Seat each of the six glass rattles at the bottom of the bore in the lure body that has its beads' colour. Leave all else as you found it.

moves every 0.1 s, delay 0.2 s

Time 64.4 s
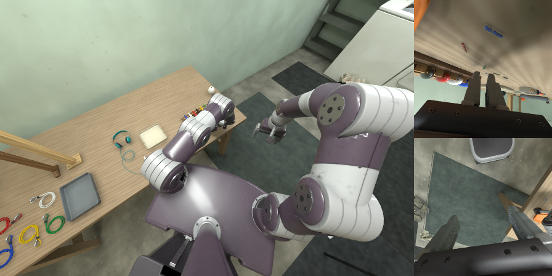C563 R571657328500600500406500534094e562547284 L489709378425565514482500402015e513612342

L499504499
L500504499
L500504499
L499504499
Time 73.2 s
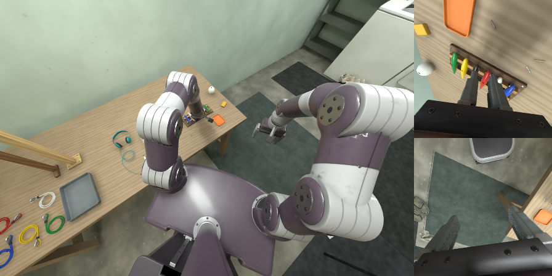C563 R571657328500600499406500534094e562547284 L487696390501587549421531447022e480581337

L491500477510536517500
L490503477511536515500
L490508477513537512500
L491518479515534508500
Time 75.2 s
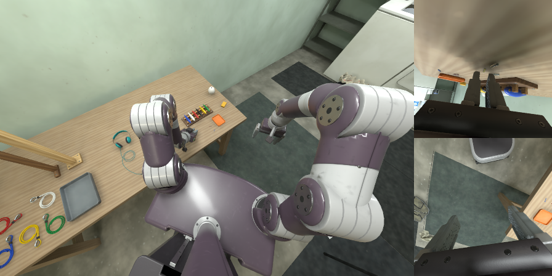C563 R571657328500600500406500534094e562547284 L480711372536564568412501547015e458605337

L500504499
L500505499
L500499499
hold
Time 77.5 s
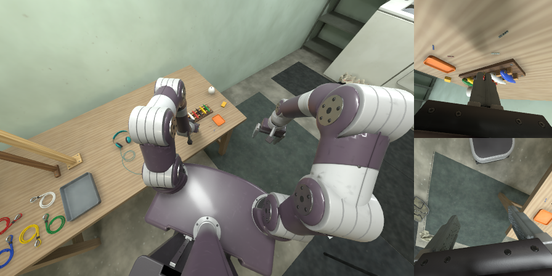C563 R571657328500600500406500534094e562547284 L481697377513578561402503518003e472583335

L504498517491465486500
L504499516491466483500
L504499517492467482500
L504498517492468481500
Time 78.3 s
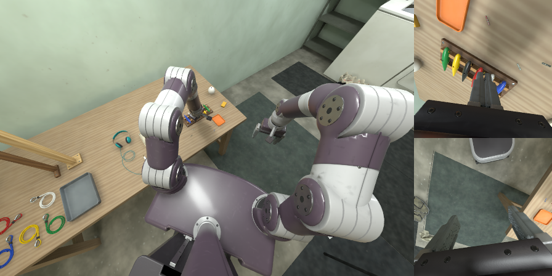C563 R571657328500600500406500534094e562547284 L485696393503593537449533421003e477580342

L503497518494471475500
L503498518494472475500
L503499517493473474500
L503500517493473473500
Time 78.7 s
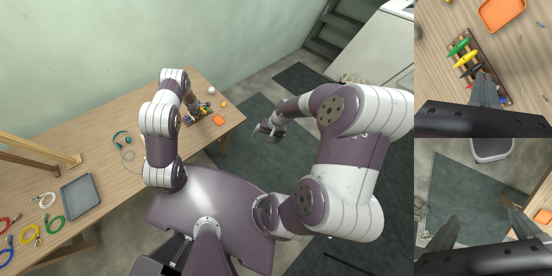C563 R571657328500600500406500534094e562547284 L486696400521593531500532405003e470585344

L503502516493474473500
L503507515495478475500
L502513512496482478500
L501513507498488486500
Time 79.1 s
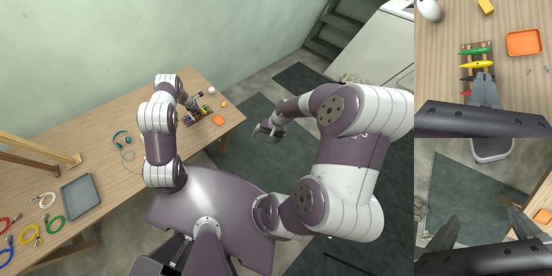C563 R571657328500600500406500534094e562547284 L488697408542584533545513411003e463594347

L500509503499494493500
L500504500
L500502498
hold
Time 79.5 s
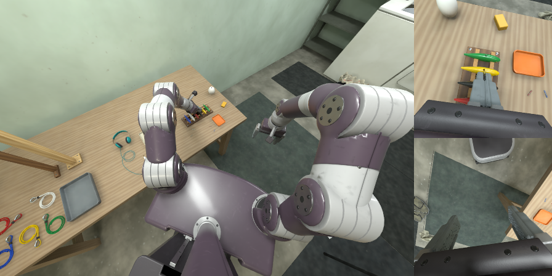C563 R571657328500600500406500534094e562547283 L489702411552577538558500419003e461601348

hold
hold
L502499500
L504500501
L505500502
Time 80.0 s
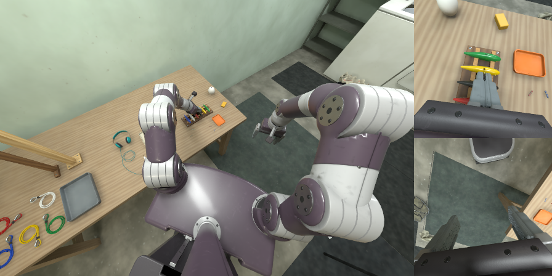C563 R571657328500600500406500534094e562547284 L489702411552577538559500419003e461602348

L505500502
L505500501
L505501501
L503502501
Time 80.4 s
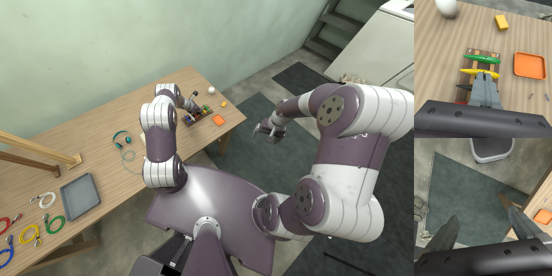C563 R571657328500600500406500534094e562547284 L491703412552577537559500419003e462603349

L501503500
L500504499
L500504499
L500502499
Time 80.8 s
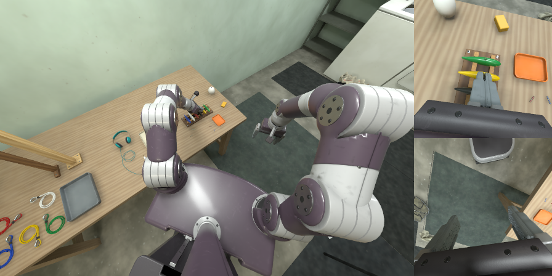C563 R571657328500600500406500534094e562547284 L492704413552577537559500419003e463605349

hold
L500499498500499500500
hold
hold
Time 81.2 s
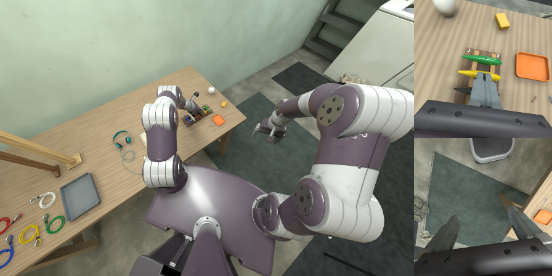C563 R571657328500600500406500534094e562547284 L492705413552577538559500419003e463605349

L500499499500500500510
L500499499500500500508
hold
hold
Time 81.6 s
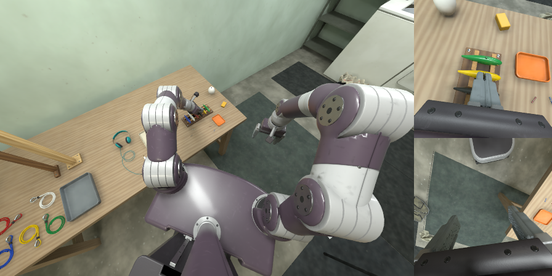C563 R571657328500600500406500534094e562547283 L492705412551577538559500419005e463605349

L501498499
L501493498
L500486496500499502511
L497478490500497509500
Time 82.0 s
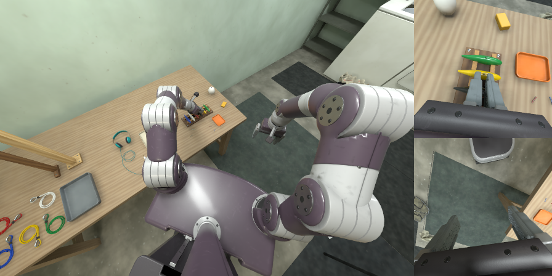C563 R571657328500600500406500534094e562547284 L492705412551577538559500419011e463604349

L494476482499495517500
L491483473498494526500
L489493466497494534500
L487498465495496536500
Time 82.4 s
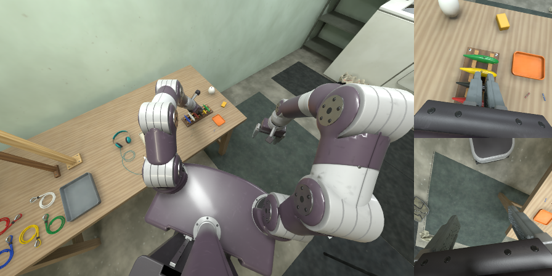C563 R571657328500600499406500534094e562547284 L490697408536584540563510423011e469589343

L487499467492497535500
Re500501501 L486501466487497534500e542487516
L484502460482496535500
L484501457477494532500
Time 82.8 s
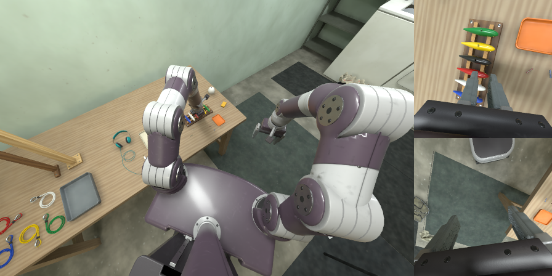C563 R571657328500600500406500534094e562547284 L484696395490593534556534424022e485579347

L485501457474491529500
L486505458470486522500
L486511460468483515500
L487520464469482508500
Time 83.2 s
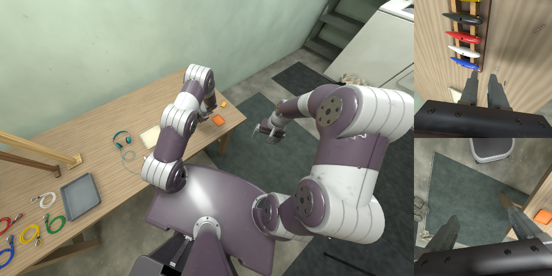C563 R571657328500600500406500534094e562548284 L478697379448585501549531419022e495589349

L488528469474482503500
L492526477482487500500
L495518486490493499500
L498508494496497500500
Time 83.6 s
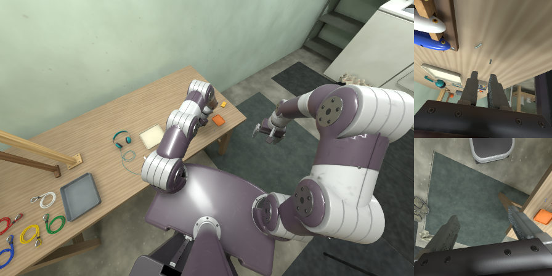C563 R571657328500600500406500534094e562548283 L473706365446571455567504426022e491611353

L500502497
L500500499
hold
hold
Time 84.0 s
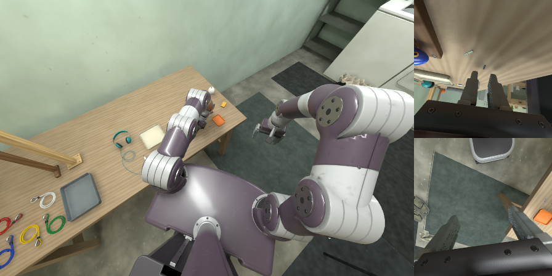C563 R571657328500600500406500534094e562548283 L472709363448568448570500429022e490615353

hold
L500499499500500499493
L500501500
L500502500
L500502500
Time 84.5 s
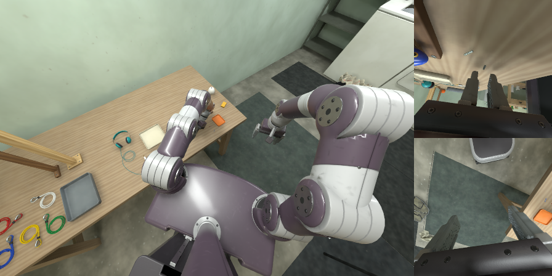C563 R571657328500600500406500534094e562548284 L472709363448568448570499429015e490615354

L501502501
L500503500
L500504499
L500505499
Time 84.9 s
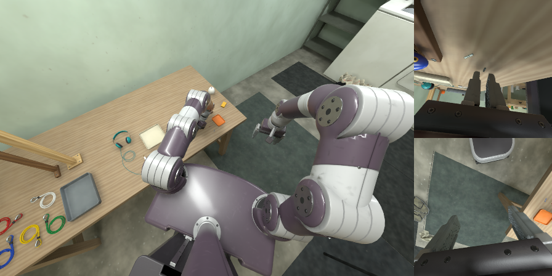C563 R571657328500600500406500534094e562548283 L472711364448568448570499429015e489617353

L500505499
L500505499501500500500
L500499499500500500500
hold
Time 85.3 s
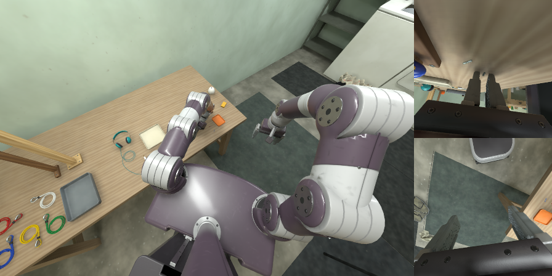C563 R571657328500600500406500534094e562548284 L472713364448568448570499429015e489619353

hold
L500499499501500500500
hold
hold
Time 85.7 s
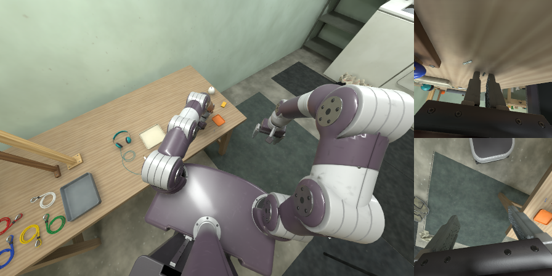C563 R571657328500600499406500534094e562548283 L472713364448568448570499429015e490619353

L499499499500500500485
hold
hold
hold
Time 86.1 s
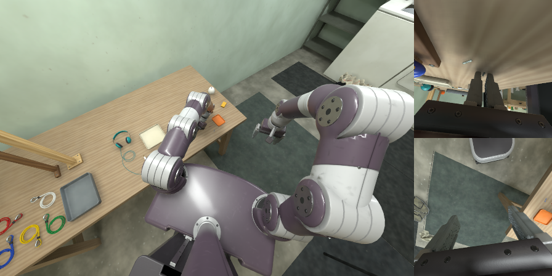C563 R571657328500600500406500534094e562548284 L472713364448568449570500429003e489618353

L500493500501501500500
L500484501502502500504
L502471507507506500500
L503464513513511499500
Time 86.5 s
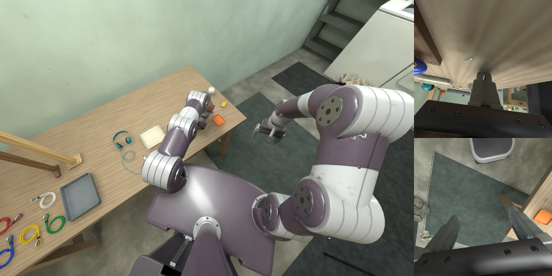C563 R571657328500600500406500534094e562548283 L472710364448569451569501428003e490614353

L505467521521515496500
L506477526527517492500
L507487530529516485500
L508494531527514478500
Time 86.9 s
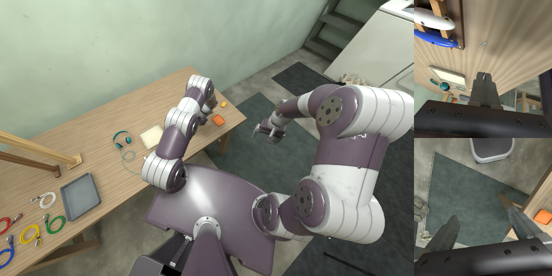C563 R571657328500600499406500534094e562548284 L473699371445580477557516419003e493596351

L507498531525510472500
L507499531522506469500
L507499527516503469500
L506498523512502471500
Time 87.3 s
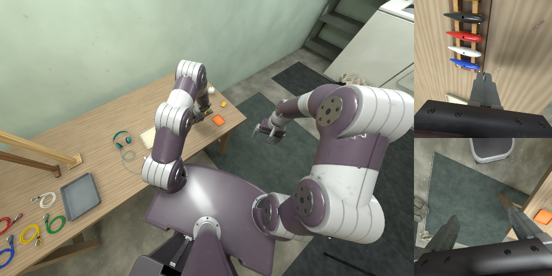C563 R571657328500600499406500534094e562548284 L477697384473595519550530419003e487579347

L505499523510501471500
L505500526509501467500
L504503529509503465500
L503509528508504468500
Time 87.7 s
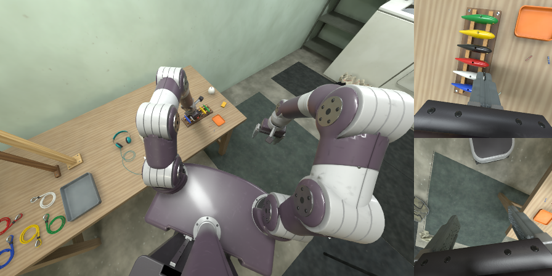C563 R571657328500600500406500534094e562548284 L481697396521591535560516422003e467584342

L502513522506504475500
L500511513505503485500
L499506506503501493500
L499502502502500497500
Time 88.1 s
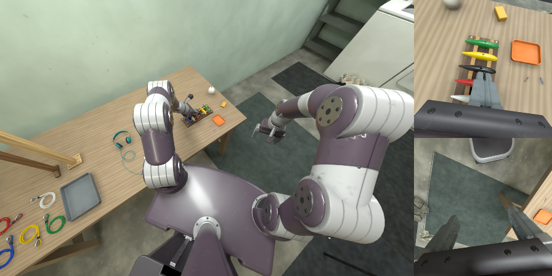C563 R571657328500600500406500534094e563548283 L483702404553575539559500419003e456599345

hold
hold
hold
hold
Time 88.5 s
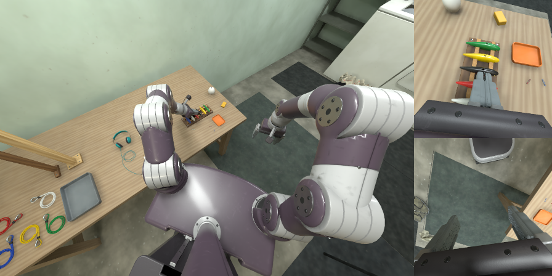C563 R571657328500600500406500534094e562548284 L482703405556573540559500419003e455601346

hold
L502499500
L504500501
L505500502
L504500503
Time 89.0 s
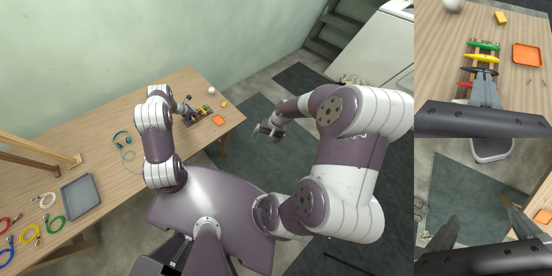C563 R571657328500600500406500534094e562548284 L483703406555573540559500419003e455602346

L504500502
L505500502
L504500501
L501502500
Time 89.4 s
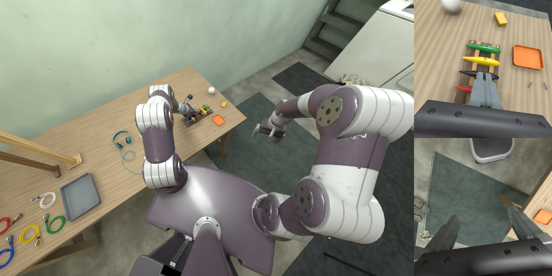C563 R571657328500600500406500534094e562548284 L485703407555573540559500419003e457603347

L500503499
L500503499
L500503499
L500503499
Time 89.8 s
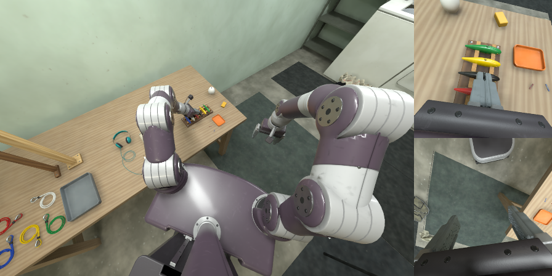C563 R571657328500600500406500534094e562548284 L485705407555573540559500419003e457604347

hold
hold
hold
L500499499500500500510
L500499499500500500508
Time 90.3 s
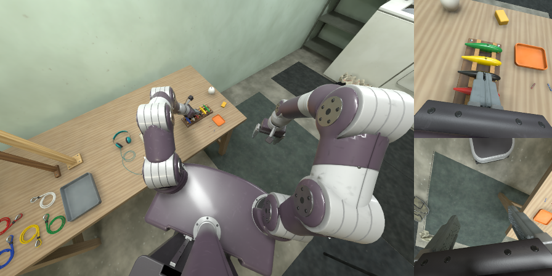C563 R571657328500600500406500534094e562548284 L485706407555573540559500419003e457605347

hold
L501499499
L501497499
L501490499500501501500
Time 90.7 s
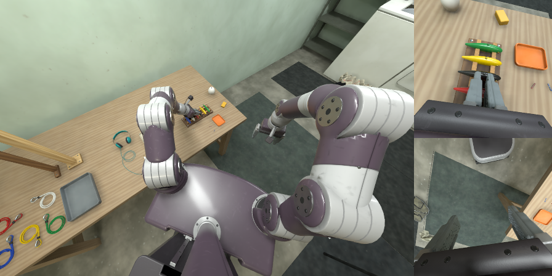C563 R571657328500600500406500534094e562548284 L485706408555573540559500419011e457605347

L502483498502504502511
L503477495507510504500
L505477493511518507500
L507485492515525510500
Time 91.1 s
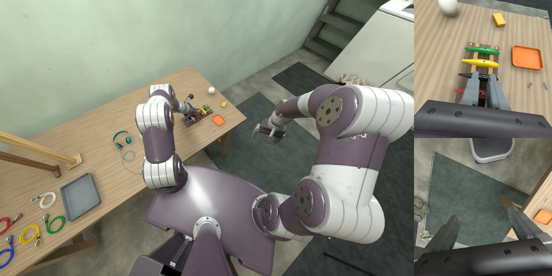C563 R571657328500600499406500534094e562548283 L485700407556573540553505415022e457600346

L509495491519530512500
L509499490521531512500
L509499489521532512500
L509499489521532511500
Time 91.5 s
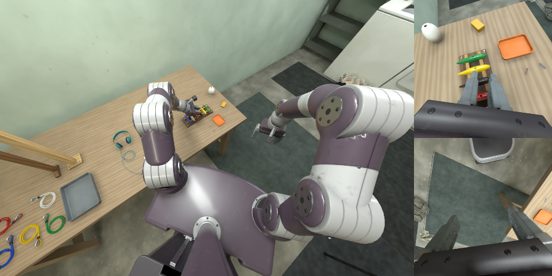C563 R571657328500600499406500534094e562548284 L488697404559572535513535407022e458598344

L509499490521532511500
L509499490521532510500
L510499489522532509500
L509499489522532509500
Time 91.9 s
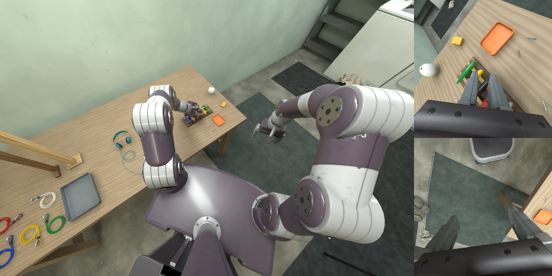C563 R571657328500600500406500534094e562548284 L492697400563572529466559427022e459599342

L509499490522532508500
L509499490523531508500
L509499489523531507500
L509498490523531506500
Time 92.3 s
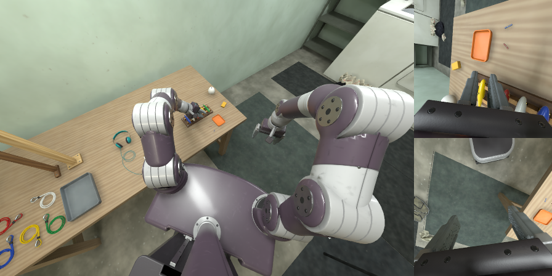C563 R571657328500600500406500534094e562548284 L496697396566571522434570474022e460601340

L509499490523532506500
L509499490524532505500
L509499489524531504500
L509499489524531504500
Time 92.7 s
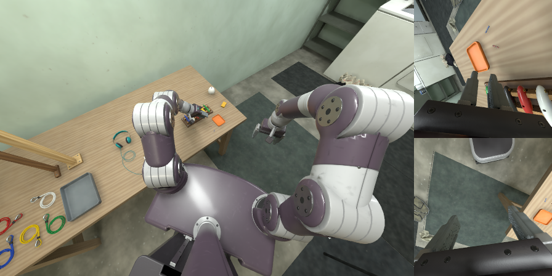C563 R571657328500600500406500534094e562548284 L499697392569571516428565523022e461603339

L509499489525531504500
L509499490524531503500
L509501490524532502500
Re500501501 L509506490524531501500e503505508
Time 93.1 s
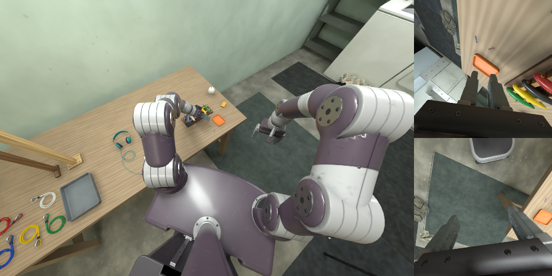C563 R571657328500600500406500534094e562548284 L503697388571570508452540578022e463605336

L509514490524530500500e503506515
Re500500500 L507523491521526499500e503515515
Re500499501 L505527493517521499500e502521511
L503521495510512500500
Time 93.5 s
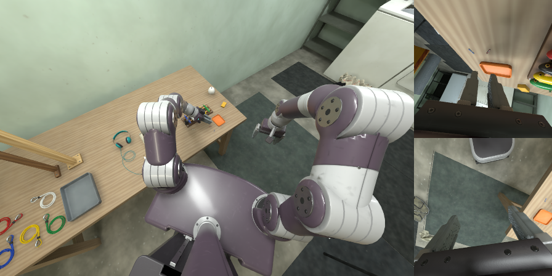C563 R571657328500600500406500534094e562548284 L507701384573569500487513598022e464607339

L502512497505506500500
L501504498
hold
L500499499
